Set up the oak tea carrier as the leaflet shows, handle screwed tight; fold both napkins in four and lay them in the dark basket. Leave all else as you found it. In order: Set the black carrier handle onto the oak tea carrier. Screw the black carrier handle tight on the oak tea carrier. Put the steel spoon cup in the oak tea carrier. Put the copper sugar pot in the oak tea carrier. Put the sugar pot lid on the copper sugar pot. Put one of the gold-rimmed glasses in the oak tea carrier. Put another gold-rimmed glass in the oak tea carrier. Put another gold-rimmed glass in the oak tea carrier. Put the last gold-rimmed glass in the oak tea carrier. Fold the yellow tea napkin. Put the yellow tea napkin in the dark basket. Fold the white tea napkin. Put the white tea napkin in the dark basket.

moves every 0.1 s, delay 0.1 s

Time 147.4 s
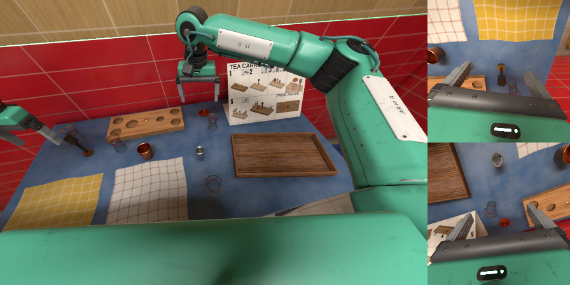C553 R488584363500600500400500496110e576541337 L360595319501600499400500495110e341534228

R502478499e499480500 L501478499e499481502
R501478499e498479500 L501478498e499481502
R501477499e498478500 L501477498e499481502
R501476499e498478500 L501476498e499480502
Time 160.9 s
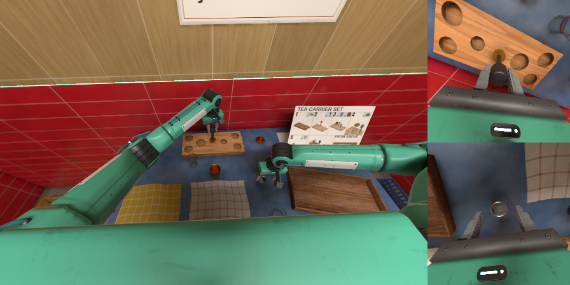C553 R562668321499600500400499496066e643579292 L497657387500600500405500469033e435610318

L499504498
L499504498
L499504499
L499498499
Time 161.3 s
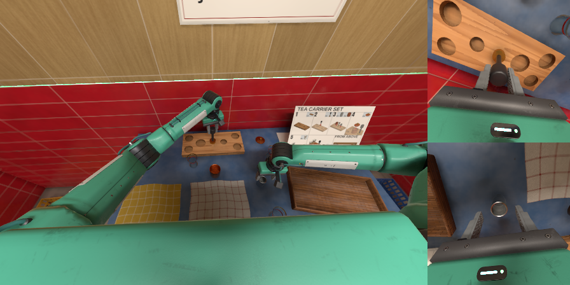C553 R562668321499600500400499496066e643579293 L498658387500600500405500469033e435610318

L498498499
hold
hold
hold
hold
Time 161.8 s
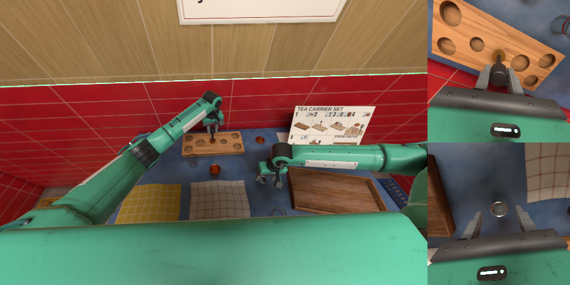C553 R562668321499600500400499496066e643579292 L497658387500600500405500469033e435610318

L498498499500522500500
L498498499500544500500
L499498499501552500500
L499498499501552501500
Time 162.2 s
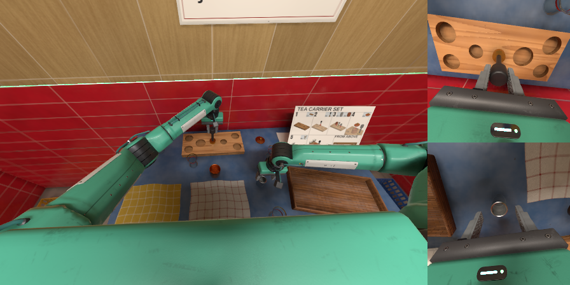C553 R562668321499600500400499496066e643579292 L497658387500600500402500519033e433608319

L499498499501553501500
L499498499501553501500
L499499499501553501500e496487507
L499499499501552501500
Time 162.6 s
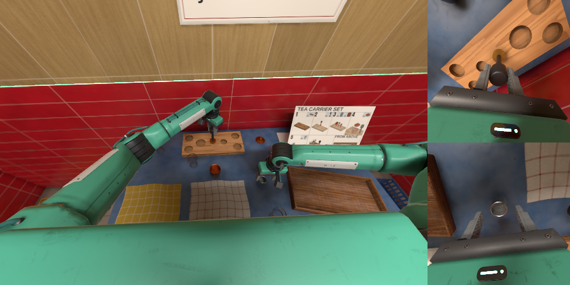C553 R562668321499600500400499496066e644579292 L497658387500600499444501583033e430603322

L499499499502552501500
L499499498502553501500
L499499498502553501500
L499499498502553501500
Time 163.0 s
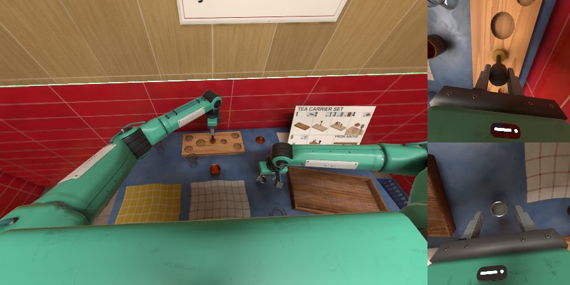C553 R562668321499600500400499496066e644578292 L497658387500600499518501598033e429599323

L499499498502552501500
L499499498501552500500e499489504
L499499498501553500500
L499499498501553500500
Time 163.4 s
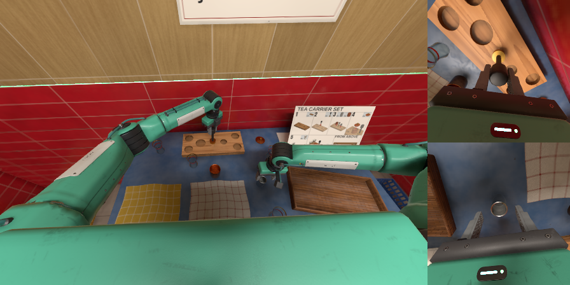C553 R562668321499600500400499496066e643579292 L497659387499600500582501557033e428596325

L499499498501553500500
L499499498500552500500
L499499498500552500500
L499499498500549501500
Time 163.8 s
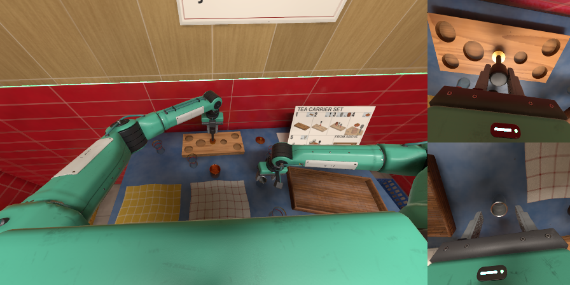C553 R562668321499600500400499496066e643579292 L497659387500600500599500483033e427593326

L499499498500531501500
hold
L499499498500502500500
hold
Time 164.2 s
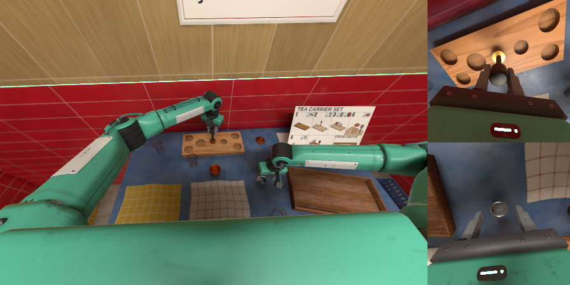C553 R562668321499600500400499496066e643579292 L497659387500600500590500457033e427592326

hold
L499499498500500500513
hold
L499499498
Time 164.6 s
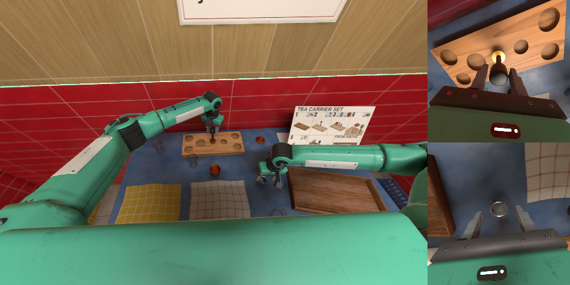C553 R562668321499600500400499496066e643579292 L497659387500600500590500456046e427592326

hold
L499499499500496500500
L499499499500478500500e504500501
L499499499500458500500
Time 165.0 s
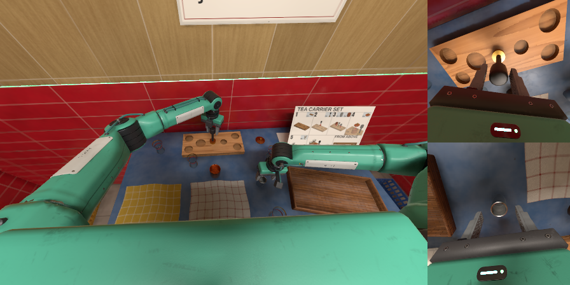C553 R562668321499600500400499496066e643579292 L497659387500600500595500469046e427592326

L499499499500448499500
L499499498500447499500
L499499498500447500500
L499499499500446500500e506505499
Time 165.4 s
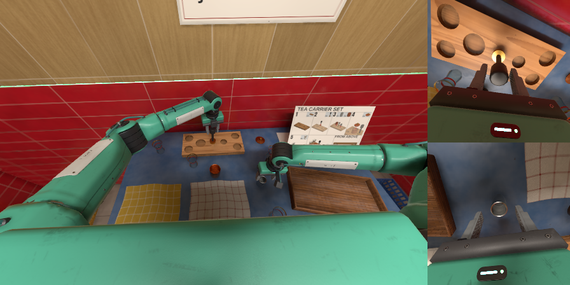C553 R562668321499600500400499496066e644579292 L497658387500600500590500544046e427596325

L499499499500446500500
L499499499500447499500
L499499499500447499500
L499499499500447500500
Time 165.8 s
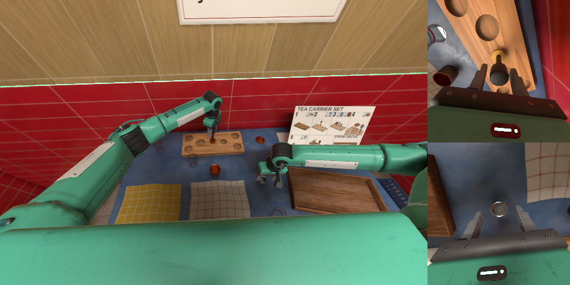C553 R562668321499600500400499496066e643579292 L497659387500600500531500595046e428599323

L499499498500446500500e506506498
L499499499500447499500
L498499499500447499500
L498499498499446499500
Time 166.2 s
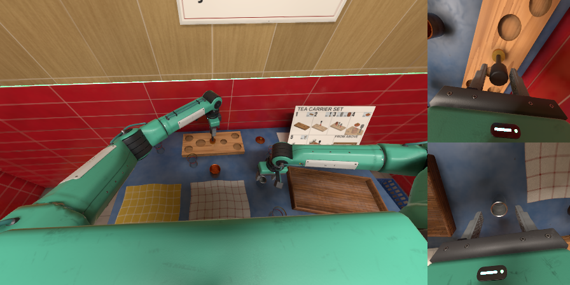C553 R562668321499600500400499496066e643578292 L497658387500600500454500589046e430603322

L499499499500446500500
L499499499500447500500
L499499499500447499500e508507497
L499499499500446499500
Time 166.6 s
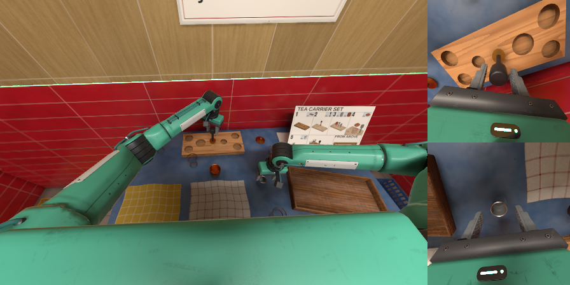C553 R562668321499600500400499496066e643579292 L497659387500600500404500529046e432607320

L499499499500446500500
L499499498500447500500
L499499499500447499500
L499499499500447499500e509508495
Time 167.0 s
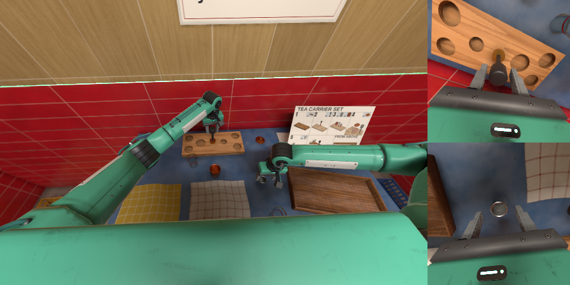C553 R562668321499600500400499496066e643579292 L497658387500600500412500452046e436612317

L498500499500446500500
L499499499500447500500
L499499498500446499500
L499499498500446499500e512507494
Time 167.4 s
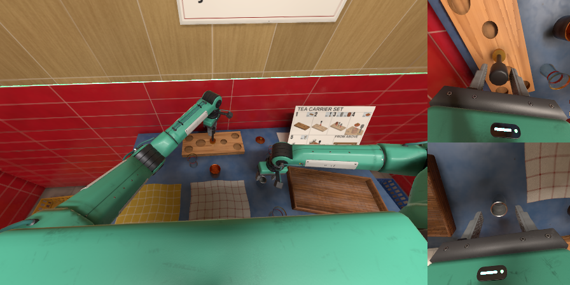C553 R562668321499600500400499496066e643579292 L497658387500600500473500404046e440616314

L499499499500447500500
L498499500500450500500
L499500498500469500500
L499499499501489500500
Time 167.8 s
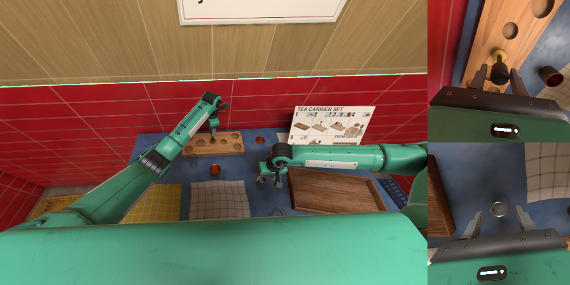C553 R562668321499600500400499496066e643579292 L497659387500600499538499408046e445619311

L499498499
hold
L499499499500500500460
L499499499500500500460
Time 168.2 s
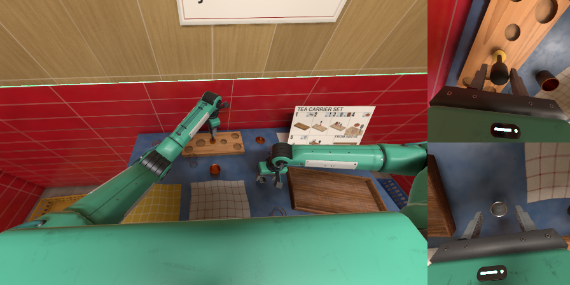C553 R562668321500600500400499496066e643579293 L497659387500600500540500408045e445619311

L499499499500500500460
L499499500500500500490
L499499500500504500490
L499499500500522500490
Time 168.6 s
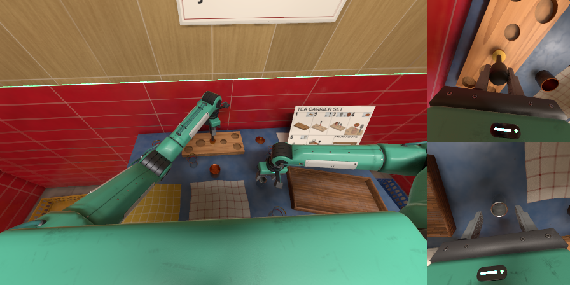C553 R562668321499600500400499496066e643579293 L497659387500600500538500407033e445619312

L499499499500541500500e489491508
L499499499500550500500
L499499499501552501500
L499499499501553501500
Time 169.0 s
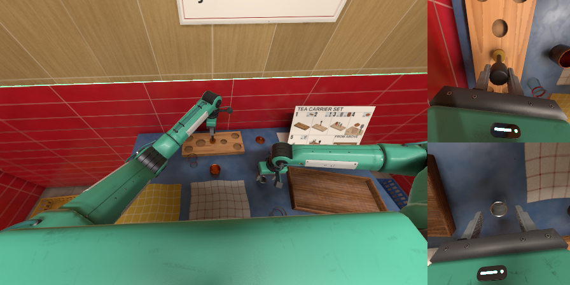C553 R562668321499600500400499496066e643579292 L497659387500600500472500404033e440616314

L499499498501553501500
L499499498501552500500e490487509
L499499498500552500500
L499499498500552500500
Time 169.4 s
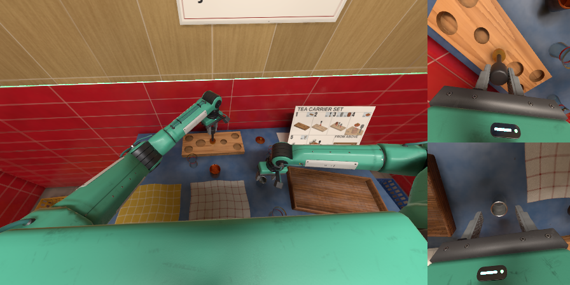C553 R562668321499600500400499496066e643579292 L497659387500600500413500451033e435611317

L499499497501552500500
L499499497501552501500
L499499497500553501500
L498499497500553501500
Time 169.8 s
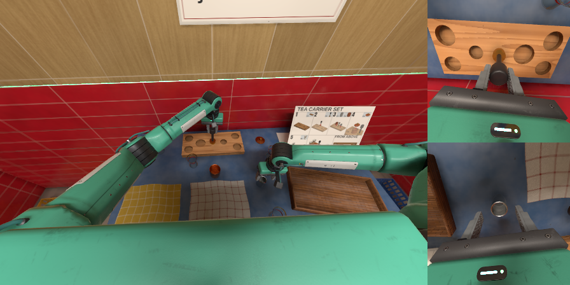C553 R562668321499600500400499496066e643579292 L497659387500600500404500526033e432607319

L498499497500552501500e496487507
L498499497500552501500
L498499497500552502500
L498499497501552502500
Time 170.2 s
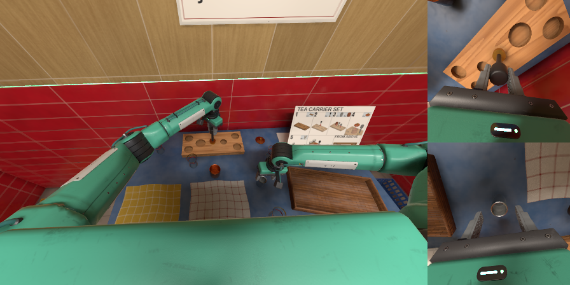C553 R562668321499600500400499496066e643579292 L498659387501600500449501586033e430603321

L498499498501552501500
L498499498501552501500
L497499498501552501500
L497499498501552501500e498489505
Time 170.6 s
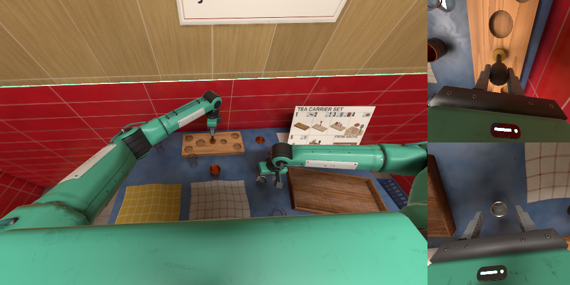C553 R562668321499600500400499496066e643579292 L498659387501600499524501597033e429600323

L498499498502552501500
L498499499502552501500
L498499499501552500500
L498499499501552500500
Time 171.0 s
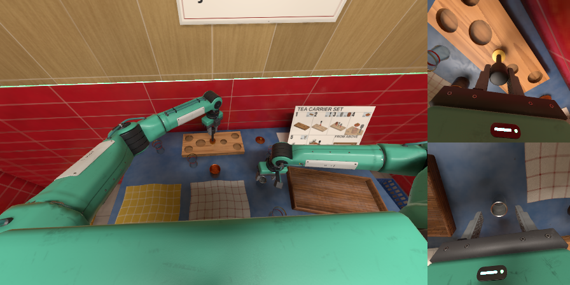C553 R562668321499600500400499496066e643579292 L497659387500600499585501553033e428596325

L498499499501552500500
L499499499501552500500e500491504
L499500499501549500500
L499499499501531500500
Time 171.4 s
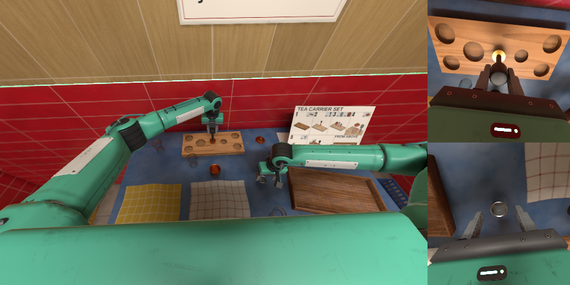C553 R562668321499600500400499496066e644578293 L497659387499600500598500480033e427592326

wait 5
L500499499
hold
hold
L501499499500501500513
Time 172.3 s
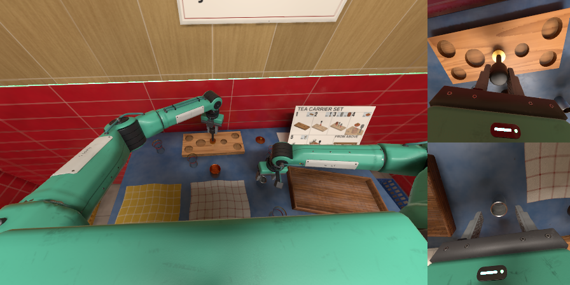C553 R562668321500600500400500496066e644578292 L497659387499600500596500471033e427592326

hold
hold
hold
L498499499500488499500
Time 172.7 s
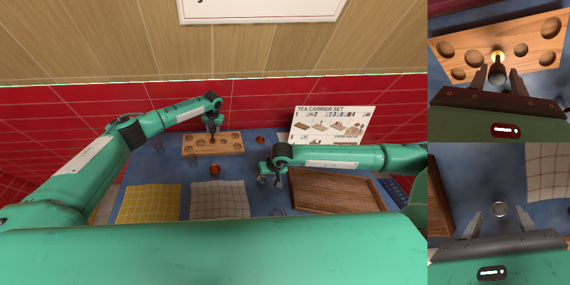C553 R562668321499600500400499496066e643578292 L498659387499600500595500470046e427592326

L498499499500467499500
L498499498500453500500
L499499498500449500500
L500499499500448500500e505505498
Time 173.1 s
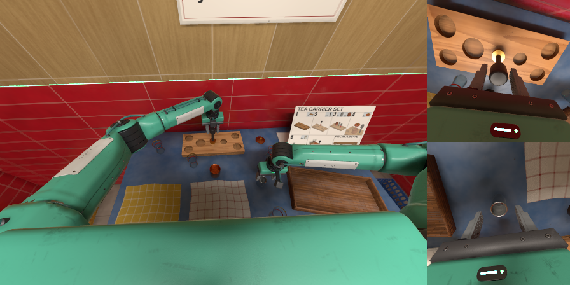C553 R562668321499600500400499496066e644578292 L497659387500600500596500529046e427595325

L500499499500448500500
L499499499500449500500
L498500498500449499500
L498499499500448499500
